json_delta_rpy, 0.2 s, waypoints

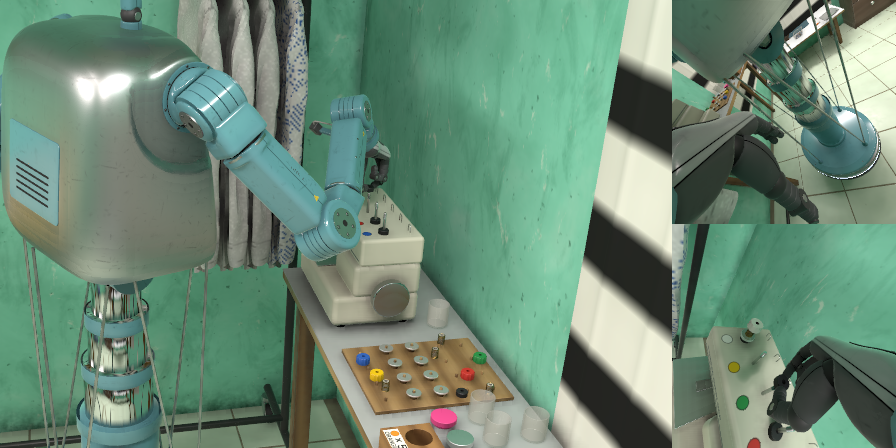R 500 -186 1008, 0 0 -100, 99 14 0, 8, tips 18 31 106, 18 62 108, 6 45 64. L 127 261 828, -1 9 -100, 8 99 9, 96, tips 15 12 123, 21 -106 124, 4 -106 125. Base. Camera -889 -1500 1752, 64 65 -40, 73 -68 6

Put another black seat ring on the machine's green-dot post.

{"right": {"position": {"x": 0.0, "y": -0.6, "z": -0.5}, "rotation": {"roll": 0.0, "pitch": -0.1, "yaw": 0.0}, "grip": 0.05, "thumb": {"thumb_x": 0.2, "thumb_y": 1.7, "thumb_z": -1.1}, "index": {"index_x": 0.6, "index_y": -3.7, "index_z": -1.4}, "middle": {"middle_x": 0.0, "middle_y": -1.0, "middle_z": 0.9}}, "base": {"forward": -0.2, "left": -0.2, "turn_left": 0.0}}
